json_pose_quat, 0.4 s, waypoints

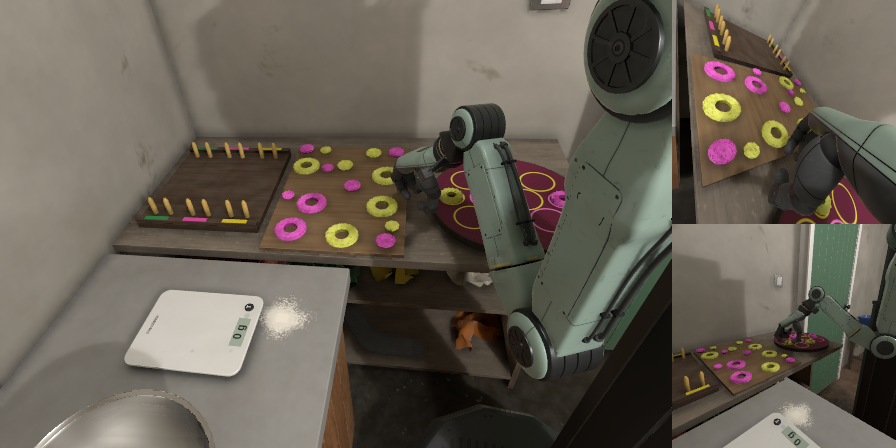R 309 -331 65, -1 0 -100, 72 -69 -1, 14, tips 22 32 129, 23 78 130, 8 52 90, -13 48 80. Base. Camera 251 389 642, 24 -72 -66, -97 -25 -8
{"arm": {"position": [0.309, -0.331, 0.065], "rotation": [0.001, -0.920, -0.392, 0.005], "gripper": 0.014, "thumb": [0.022, 0.032, 0.129], "index": [0.023, 0.078, 0.130], "middle": [0.008, 0.052, 0.090], "ring": [-0.013, 0.048, 0.080]}, "base": [0.000, 0.000, 0.000]}

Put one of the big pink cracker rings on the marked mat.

{"arm": {"position": [0.459, -0.307, 0.065], "rotation": [-0.002, -0.920, -0.393, 0.000], "gripper": 0.013, "thumb": [0.022, 0.033, 0.129], "index": [0.023, 0.079, 0.130], "middle": [0.007, 0.052, 0.090], "ring": [-0.013, 0.049, 0.080]}}
